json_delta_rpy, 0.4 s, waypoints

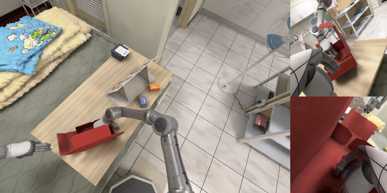R 657 -46 130, -5 0 -100, 8 100 0, 29, tips 15 27 133, 25 72 135, 7 72 134, -11 44 70. L 666 293 254, -6 -17 -98, 7 98 -18, 85, tips 10 0 134, 25 -102 135, 7 -101 135, -11 -43 71. Base. Camera 397 -134 1140, 33 -28 -90, -45 -88 11

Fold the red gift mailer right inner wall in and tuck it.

{"right": {"position": {"x": -1.7, "y": -0.7, "z": -12.1}, "rotation": {"roll": 0.3, "pitch": 0.3, "yaw": 0.3}, "grip": 0.32, "thumb": {"thumb_x": 0.0, "thumb_y": -1.9, "thumb_z": 0.8}, "index": {"index_x": 0.6, "index_y": 3.5, "index_z": 0.9}, "middle": {"middle_x": 0.3, "middle_y": 3.1, "middle_z": 1.0}, "ring": {"ring_x": 0.0, "ring_y": 0.0, "ring_z": -0.6}}, "left": {"position": {"x": 1.5, "y": -1.7, "z": -26.8}, "rotation": {"roll": 0.0, "pitch": 0.1, "yaw": 0.0}, "grip": 0.51, "thumb": {"thumb_x": 3.1, "thumb_y": -17.4, "thumb_z": 0.0}, "index": {"index_x": 0.1, "index_y": 17.1, "index_z": 0.1}, "middle": {"middle_x": 0.0, "middle_y": 17.2, "middle_z": 0.1}, "ring": {"ring_x": 0.0, "ring_y": 0.0, "ring_z": 0.1}}, "base": {"forward": 0.1, "left": 0.0, "turn_left": 0.0}}
